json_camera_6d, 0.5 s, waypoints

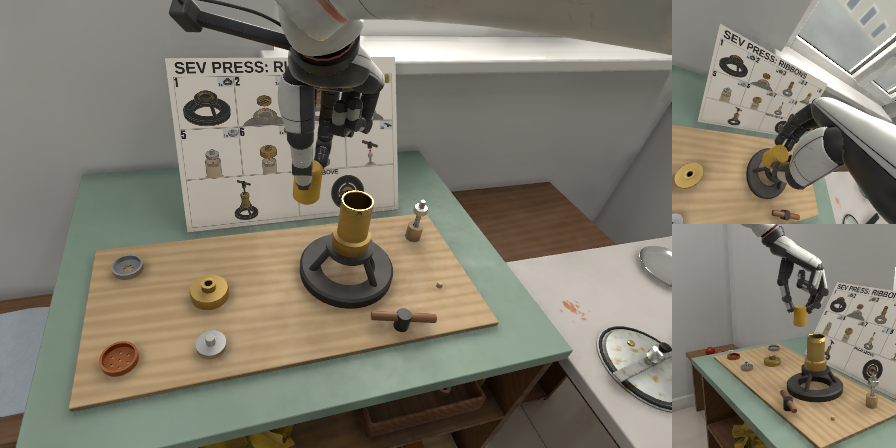R -36 -82 579, -9 76 65, 16 -63 76, 31, tips 22 38 177, 34 90 178, 9 90 178, -15 60 80, -31 59 72. Camera 559, 10 -75 -65
{"arm": {"position": [-0.036, -0.082, 0.579], "rotation": [-0.982, -0.178, 0.065, 0.164, -0.628, 0.761], "gripper": 0.031, "thumb": [0.022, 0.038, 0.177], "index": [0.034, 0.090, 0.178], "middle": [0.009, 0.090, 0.178], "ring": [-0.015, 0.060, 0.080], "little": [-0.031, 0.059, 0.072]}}

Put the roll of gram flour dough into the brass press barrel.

{"arm": {"position": [0.038, -0.089, 0.598], "rotation": [-0.991, -0.134, 0.013, 0.097, -0.641, 0.762], "gripper": 0.016, "thumb": [0.022, 0.050, 0.174], "index": [0.032, 0.085, 0.176], "middle": [0.009, 0.083, 0.175], "ring": [-0.015, 0.061, 0.079], "little": [-0.031, 0.059, 0.072]}}
